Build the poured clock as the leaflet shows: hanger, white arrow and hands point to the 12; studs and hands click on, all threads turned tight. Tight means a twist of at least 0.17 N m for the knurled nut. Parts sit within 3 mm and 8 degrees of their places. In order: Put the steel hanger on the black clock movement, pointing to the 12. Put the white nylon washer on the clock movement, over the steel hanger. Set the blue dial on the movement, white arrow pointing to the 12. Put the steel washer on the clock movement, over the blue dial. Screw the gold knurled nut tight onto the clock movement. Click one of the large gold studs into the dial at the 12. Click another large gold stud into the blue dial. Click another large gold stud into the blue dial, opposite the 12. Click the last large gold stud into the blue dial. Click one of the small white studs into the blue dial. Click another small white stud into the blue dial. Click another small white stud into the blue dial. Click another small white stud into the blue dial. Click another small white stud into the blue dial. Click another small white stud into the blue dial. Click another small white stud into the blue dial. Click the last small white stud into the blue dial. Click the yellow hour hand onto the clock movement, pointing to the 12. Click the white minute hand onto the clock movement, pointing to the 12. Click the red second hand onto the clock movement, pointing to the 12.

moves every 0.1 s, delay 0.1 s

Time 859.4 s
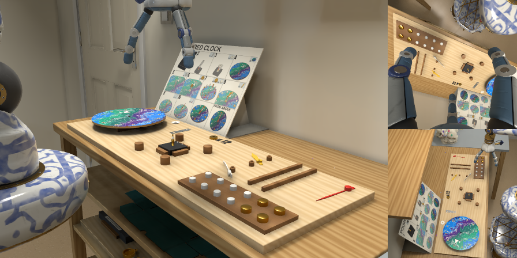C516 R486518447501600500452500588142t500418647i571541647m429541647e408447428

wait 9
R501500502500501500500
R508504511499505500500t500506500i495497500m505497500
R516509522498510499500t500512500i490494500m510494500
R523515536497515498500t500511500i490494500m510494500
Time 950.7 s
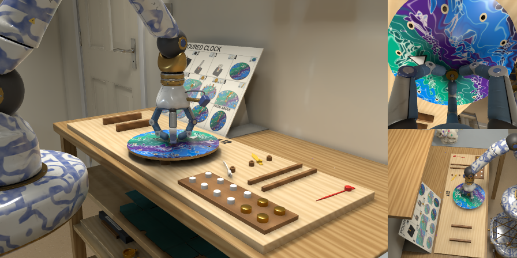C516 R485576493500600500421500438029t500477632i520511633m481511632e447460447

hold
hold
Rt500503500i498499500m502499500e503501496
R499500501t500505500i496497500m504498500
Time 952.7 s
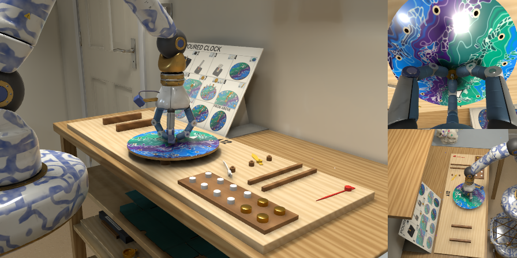C516 R485576493500600500517500599018t500483632i515508632m486509632e439459456

R500500500499559500500
R500500500499559499500
R500500500499559499500
R500500500500560499500i493494495m506494495e489502513
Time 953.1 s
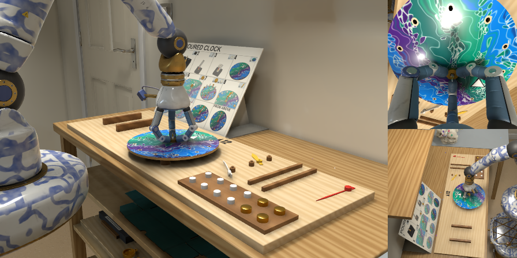C516 R485576493500600500586500551018t500483632i515508632m486509632e436459461

R501500500500560499500
R501500500500559499500
R501500501500559500500
R500500501499559500500
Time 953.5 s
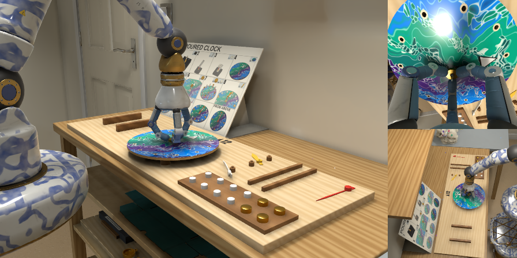C516 R485576493500600500594500466018t500482633i514508632m486508632e431460466

R500500501499559499500
R501500501499559499500
R501500501500559499500
R501500501500560499500
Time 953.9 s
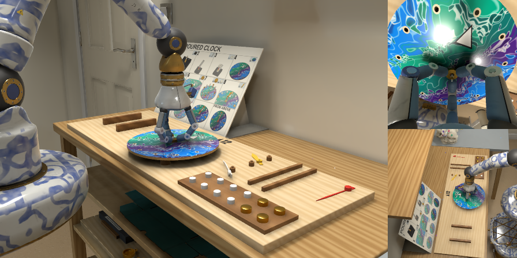C516 R485576493500600500535500406018t500482633i514508632m486508632e428462471

R501500501500560499500
R501501500499559500500e486511520
R502500500499559500500
R502500501500559499500t500507495i494494496m506494496e485515522
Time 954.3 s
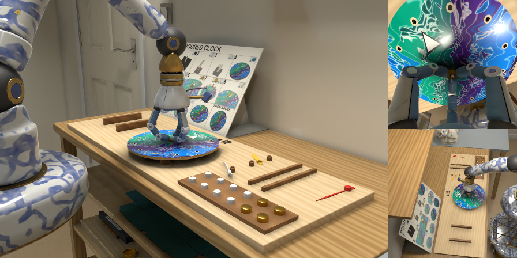C516 R485577493500600500451500413018t500482633i514508632m486508632e423465478

R502500500500559499500
R501501500499555500500e482525529
R501501500499536500500e485522525
hold
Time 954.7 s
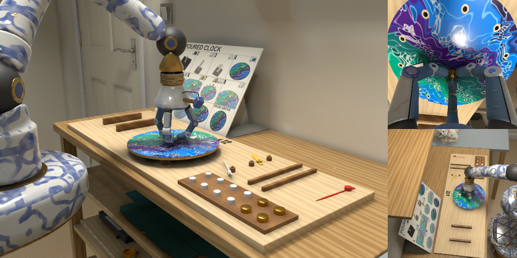C516 R485577493500600500402500479018t500483632i515508632m486509632e416472488

R502501500500502500500
hold
Rt500505497i495495497m504495497
R501500500t500502499i498498499m501498499e499503502
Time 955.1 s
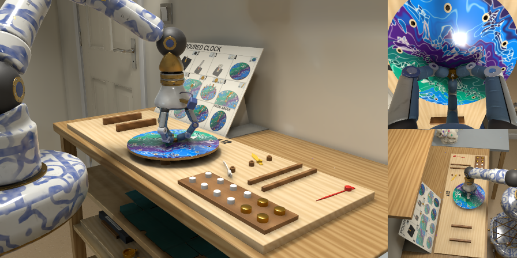C516 R485577493500600500400500492018t500483632i515508633m486509632e414474491

R501499500500495500500t500499500i501500500m499500500e497506505
R501499500500475500500t500498500i501500500m499501500e500501501
R501500499500453500500t500497500i502501500m498502500
R501501499500442501500t500497500i502501500m497502500
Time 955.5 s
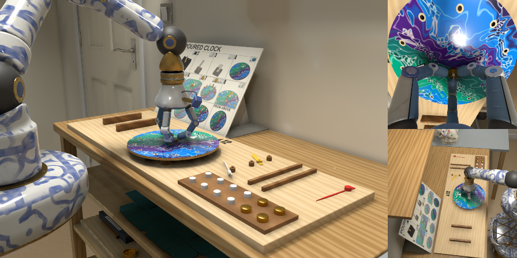C516 R485576493500600500405500469020t500482632i516509633m485509632e413475491

R500501499500440501500t500496500i504502500m496502500
R499500500500441500500
R499499499500441500500
R500499500500441501500
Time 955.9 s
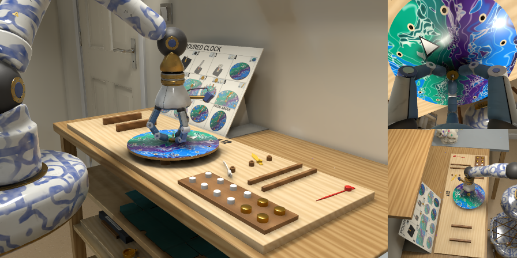C516 R485576493500600500463500407028t500478632i520511633m481511632e418469484

R500500500500440501500t500499501
R500500500501441500500
R500500499501441500500
R500500499500441501500
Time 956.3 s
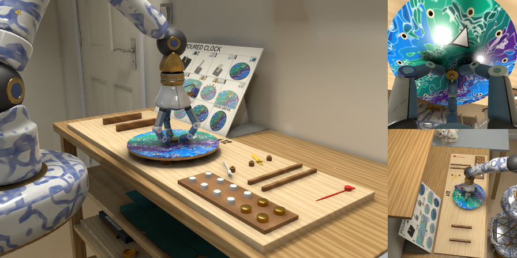C516 R485576493500600500547500412030t500477633i520511633m481511632e424464476

R500500500500441501500
R500499500500441501500
R500499500501441501500
R500500500501441501500
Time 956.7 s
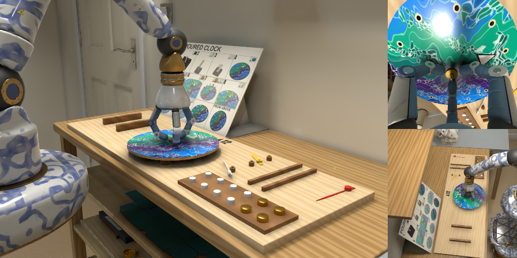C516 R485576493500600499598500479030t500477633i520511633m481511632e428461470

R500500500500440500500
R499500500500440500500
R500500500501441501500
R500500500500441501500e508499491
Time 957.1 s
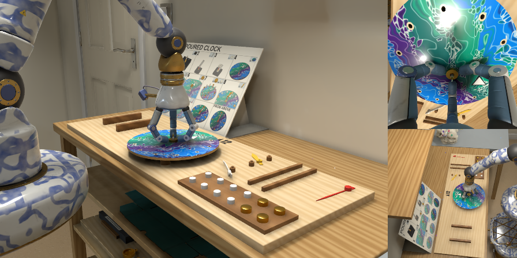C516 R485576493501600500578500562030t500477633i520511633m481511632e433459464

R500500500500441501500
R499500500500441501500
R500500499501441501500
R500500500501441500500
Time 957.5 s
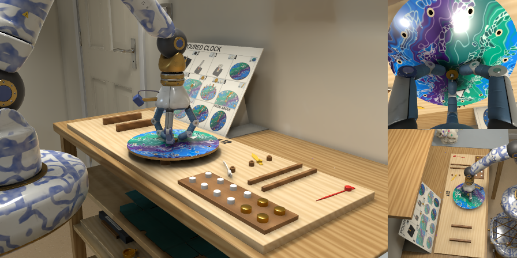C516 R485576493500600500503500600030t500477633i520511633m481511632e436459460

R500499500501441500500
R500499500500441500500
R500500500500441501500e507500493
R500500500500441501500
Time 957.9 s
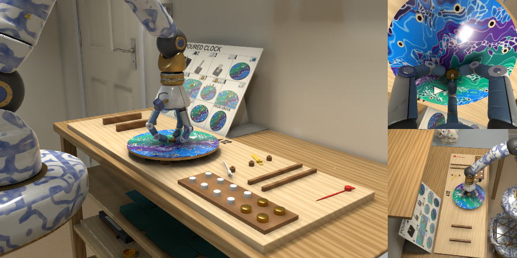C516 R485576493500600500425500567030t500477633i520511633m481511632e440459455

R500500500501441500500
R500500499501441500500
R500500500501440501500
R500500500501440501500
